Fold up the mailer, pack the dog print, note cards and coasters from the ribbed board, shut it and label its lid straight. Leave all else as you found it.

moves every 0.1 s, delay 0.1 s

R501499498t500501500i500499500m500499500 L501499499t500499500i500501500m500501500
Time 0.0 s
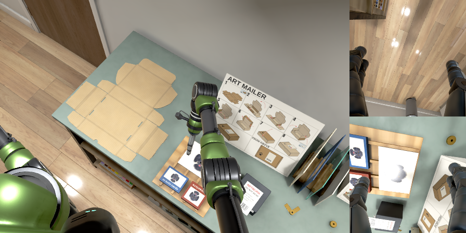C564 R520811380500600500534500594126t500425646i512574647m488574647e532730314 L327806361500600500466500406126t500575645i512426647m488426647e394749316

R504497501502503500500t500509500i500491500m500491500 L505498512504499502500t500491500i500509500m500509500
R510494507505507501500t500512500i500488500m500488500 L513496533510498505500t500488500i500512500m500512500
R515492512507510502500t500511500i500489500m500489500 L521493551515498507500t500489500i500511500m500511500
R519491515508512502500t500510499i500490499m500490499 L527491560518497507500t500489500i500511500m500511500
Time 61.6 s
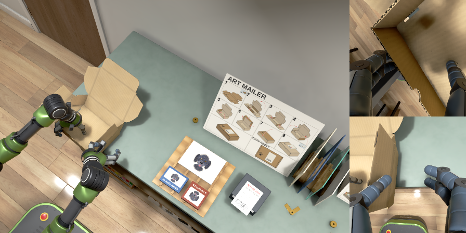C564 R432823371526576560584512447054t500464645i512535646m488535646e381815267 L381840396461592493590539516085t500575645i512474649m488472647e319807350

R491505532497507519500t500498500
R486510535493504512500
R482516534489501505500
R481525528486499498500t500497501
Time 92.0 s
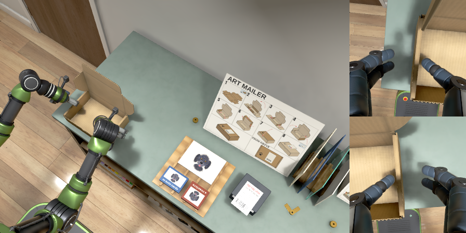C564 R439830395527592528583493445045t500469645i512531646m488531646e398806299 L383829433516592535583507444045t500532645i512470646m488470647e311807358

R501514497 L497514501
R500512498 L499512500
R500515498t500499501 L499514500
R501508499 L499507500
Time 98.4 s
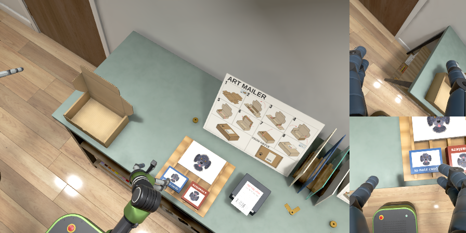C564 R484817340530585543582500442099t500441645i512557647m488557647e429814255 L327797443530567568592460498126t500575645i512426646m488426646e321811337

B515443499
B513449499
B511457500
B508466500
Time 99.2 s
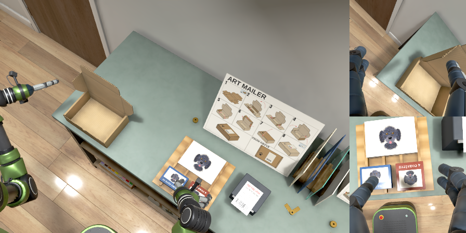C564 R519817326530585543582500442099t500441645i512557647m488557647e464814241 L363797429530567568592461498126t500575645i512426646m488426646e356811324

hold
hold
hold
hold
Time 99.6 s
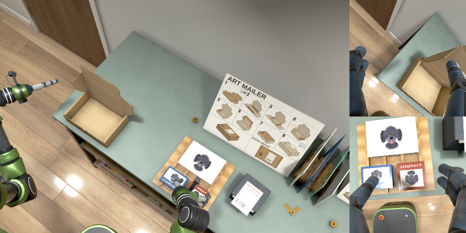C564 R518817327530585543582500442099t500441645i512557647m488557647e464814241 L361797430530567567592460498126t500575645i512426646m488426646e356811324

hold
hold
hold
R502517500498500502500t500502500i500499500m500499500
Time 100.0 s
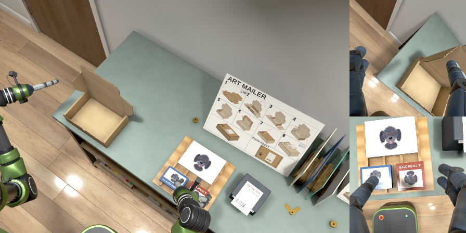C564 R519817327530585543582500442099t500441645i512557647m488557647e464814241 L362797429530567567592460498126t500575645i512426646m488426646e356811324

R504534501495500504500t500509501i500493501m500494501
R506548502493500505500t500503500i500497500m500498500
R506551502492500505500t500510501i500492501m500492501
R505546501493499505500t500498499i500501499m500500499
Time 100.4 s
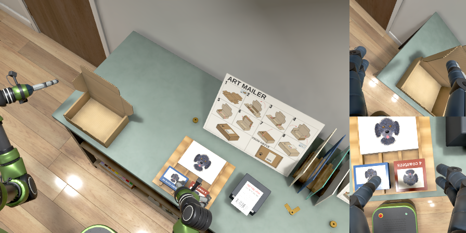C564 R520825327528588539582500442090t500447646i512553647m488554647e464814241 L362797429530567567592460498126t500575645i512426646m488426646e356811324

R503538500494499504500
R501531499496500503500t500495499
R501526499497500502500i500502500
R500517499498500502500m500501500
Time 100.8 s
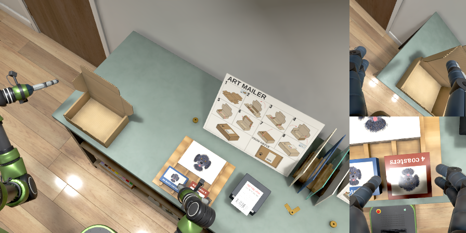C564 R521839328523592533582500443091t500445645i512554646m488554646e464814241 L362797430530567567592460498126t500575645i512426646m488426646e356811324

R500509499
hold
hold
hold
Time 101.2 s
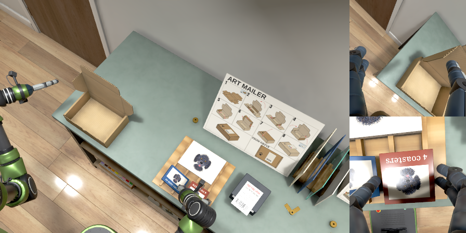C564 R521843328521593531582501443092t500445645i512555647m488554646e464814241 L362797429530567568592460498126t500575645i512426646m488426646e356811324

Rt500506500i500495500m500494500
hold
Rt500506500i500495500m500494500
Rt500506500i500495500m500494500
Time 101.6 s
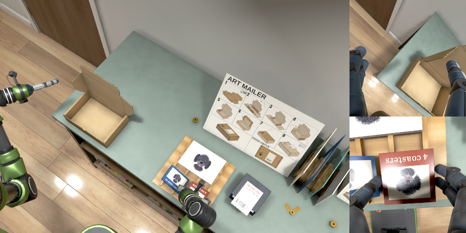C564 R521844328521593531582501443083t500450645i512551647m488550646e464814242 L362797430530567567592460498126t500575645i512426646m488426646e356811324

Rt500501500i500495500m500499500
Rt500504500i500497500m500497500
Rt500511500i500493500m500492500
Rt500518499i500488500m500487500
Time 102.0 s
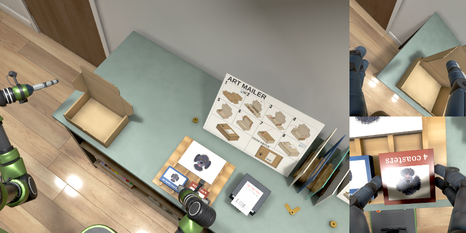C564 R521844328521593531582500443080t500452645i512549646m488549646e464814241 L362797430530567567592460498126t500575645i512426646m488426646e356811324

Rt500519499i500486500m500485500
Rt500519499i500484500m500483500
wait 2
R500489499
R500477499
R500464499
R499456500
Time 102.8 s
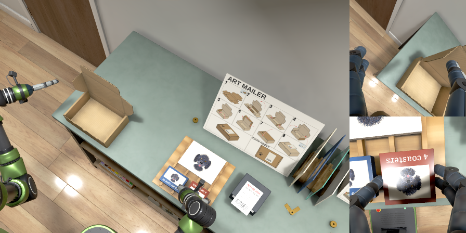C564 R521841328521593531582500443079t500453645i512549647m488548647e465814242 L362797430530567567592460498126t500575645i512426646m488426646e356811324

R491455506
R480458514
R466470525498500501500
R455483533497500502500
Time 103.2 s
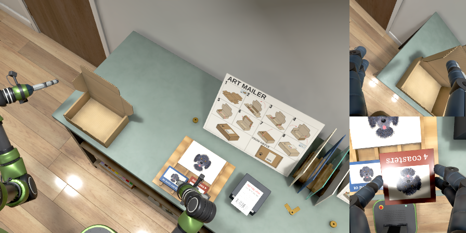C564 R518827329521593531582500443079t500453645i512549647m488548647e468814246 L362797429530567568592460498126t500575645i512426646m488426646e356811324

R449493539497500502500
R446497541497500502500
R445499541498500502500
R445499541498500502500
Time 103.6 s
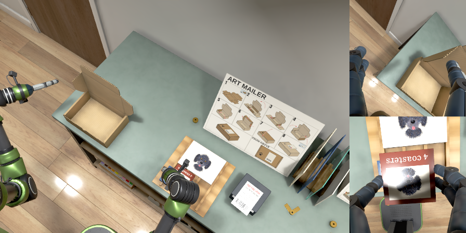C564 R503823341520594527582499443079t500453645i512548647m488548647e467813251 L362797430530567567592460498126t500575645i512426646m488426646e356811324

R445500541499499502500
R445500541499499502500
R445499541
R445498541500500502500
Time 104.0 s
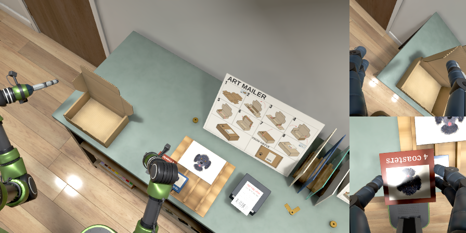C564 R485823355518595525582499443079t500453645i512548647m488548647e465811259 L362797430530567567592460498126t500575645i512426646m488426646e356811324

R445498540
R444498539500500501500
R444497539
R444496539
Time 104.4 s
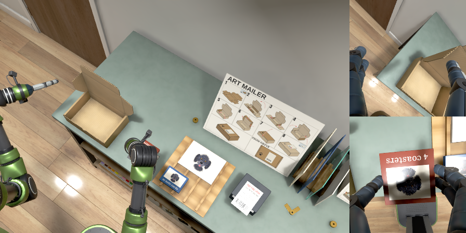C564 R465823370517596524582499443079t500453645i512548647m488548647e460807271 L362797430530567567592460498126t500575645i512426646m488426646e356811324

R444496540
R444496539502499500500
R444497539
R445497539503499499500
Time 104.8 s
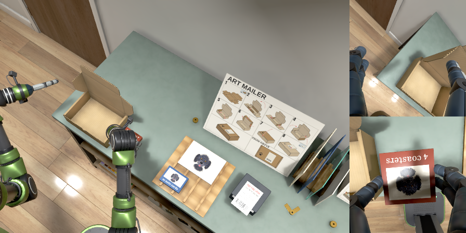C564 R449822382517596524582499443079t500453645i512548647m488548647e456803279 L362797430530567567592460498126t500575645i512426646m488426646e356811324

R445498540
R446499541503500499500
R447501542503500499500
R448504543504500498500
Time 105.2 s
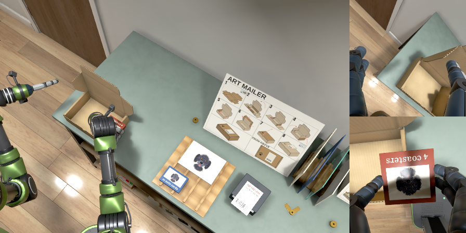C564 R431822395518595526582499443079t500453645i512548647m488548647e448796290 L362797430530567567592460498126t500575645i512426646m488426646e356811323

R449507544504500498500
R453508542505499498500
R466506529
R482502515
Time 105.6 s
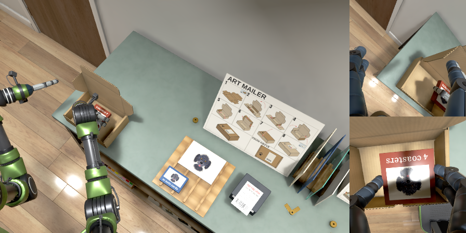C564 R414824410521594529582499443078t500453645i512548647m488548647e439785301 L362797430530567567592460498126t500575645i512426646m488426646e356811323

hold
R500499500501500500500
hold
hold
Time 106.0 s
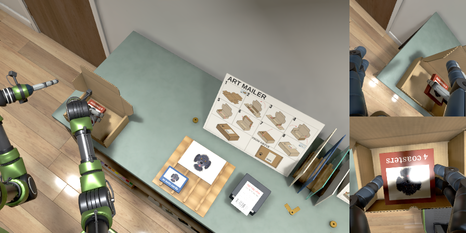C564 R409825414521593531582500443078t500453645i512548647m488548647e436781304 L362797430530567567592460498126t500575645i512426646m488426646e356811323

R500499499
R501506499
R502519499500499500500
R503531498
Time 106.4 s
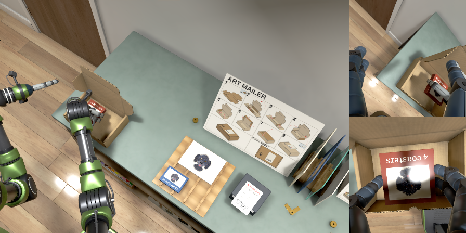C564 R410826414521593531582500443078t500453645i512548647m488548647e437781304 L362797430530567567592460498126t500575645i512426646m488426646e356811323

R503538498
R502538498
R501536498
R500530498
